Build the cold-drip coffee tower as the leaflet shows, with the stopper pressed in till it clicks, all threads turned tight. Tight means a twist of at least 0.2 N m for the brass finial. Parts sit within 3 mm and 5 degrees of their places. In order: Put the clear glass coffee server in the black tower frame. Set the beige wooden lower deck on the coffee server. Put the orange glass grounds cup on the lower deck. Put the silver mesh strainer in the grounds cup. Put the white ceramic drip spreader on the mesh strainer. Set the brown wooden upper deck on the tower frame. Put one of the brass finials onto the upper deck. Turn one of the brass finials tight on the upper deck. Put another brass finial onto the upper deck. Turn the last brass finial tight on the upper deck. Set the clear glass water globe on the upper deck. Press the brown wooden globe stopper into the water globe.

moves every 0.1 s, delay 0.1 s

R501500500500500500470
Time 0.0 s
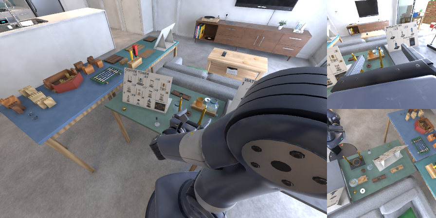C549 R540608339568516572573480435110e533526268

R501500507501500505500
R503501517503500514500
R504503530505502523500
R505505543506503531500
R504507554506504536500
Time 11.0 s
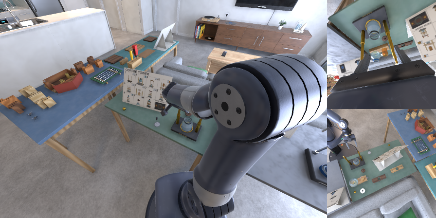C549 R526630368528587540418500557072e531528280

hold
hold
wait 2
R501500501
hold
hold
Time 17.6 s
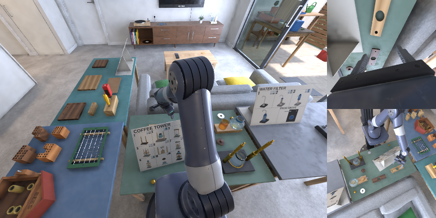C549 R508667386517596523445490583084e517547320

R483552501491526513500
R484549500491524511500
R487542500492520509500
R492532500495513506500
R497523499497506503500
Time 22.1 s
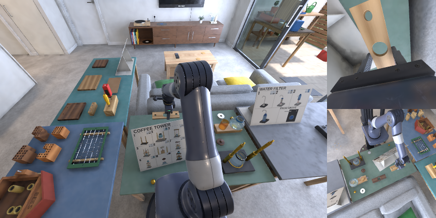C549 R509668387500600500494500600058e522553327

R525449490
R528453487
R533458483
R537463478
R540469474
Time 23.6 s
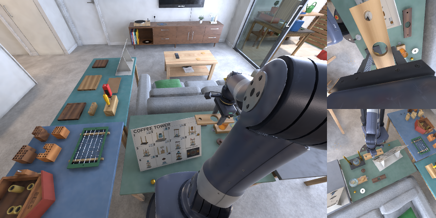C549 R572628345499600501494499600058e542527278

R544500464499499499500
R545501463
R544503463
R543505462
R542507461
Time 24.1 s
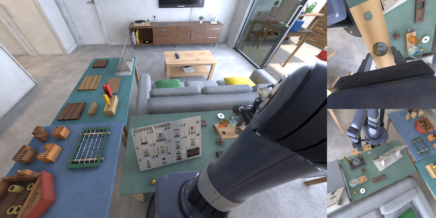C549 R595628325499600501493499600058e544527273

R542509460
R541510461
R540512462
R537512466
R527509480
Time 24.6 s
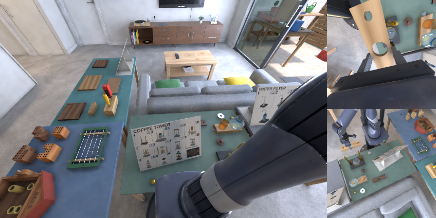C549 R617633304499600501493499600058e552528273

R517506495
R508503502
hold
hold
hold
hold
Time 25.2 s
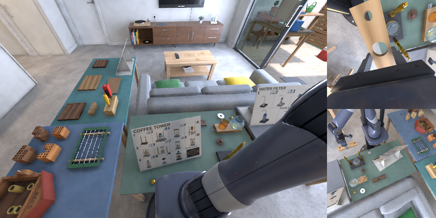C549 R623636302500600501493499600058e559529274

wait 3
R499500514
R498500528
R497500536500499500500
R497501536
R498503531
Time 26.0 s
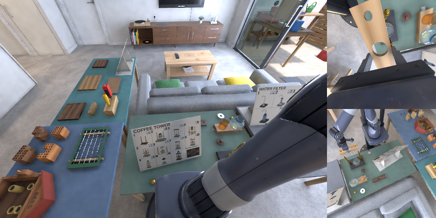C549 R622636314500600500492500600058e560530278

R499506524
R499509513
R499512504
R500514500
R500515499
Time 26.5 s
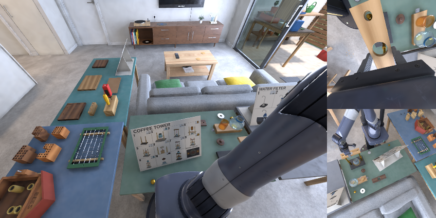C549 R622641322500600501492499600058e564532283

R500517499
R500519500
R499524500
R499529500
R500532500
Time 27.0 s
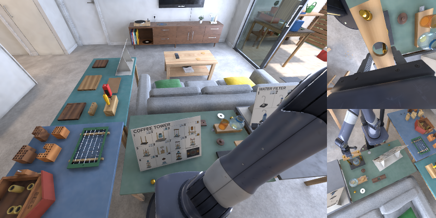C549 R622652322500600500493500600058e569535287

R500532500
R499531500
R499531500
R500530500
R500529500
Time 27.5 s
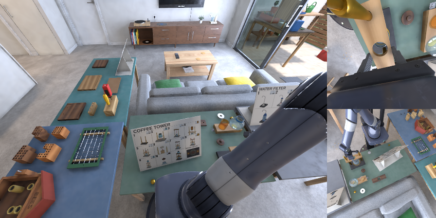C549 R622670322500600500493500600058e579542293

R500523500
R499516500
R499507500
R499502500
hold
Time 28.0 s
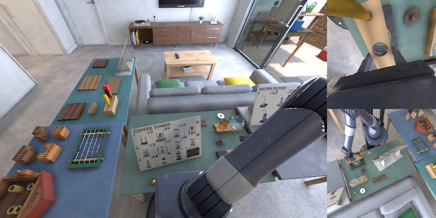C549 R622679322500600500493500600058e585548297

hold
R499501500500500500516
hold
hold
hold
hold
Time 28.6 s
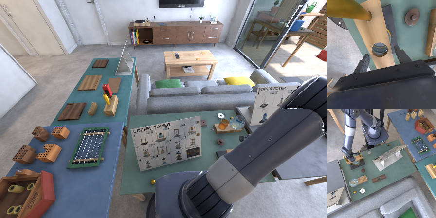C549 R622679322500600500493500600074e585548297

hold
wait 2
R500486500
R499472502500499500500
R495467511502496497500
R490470523504492494500
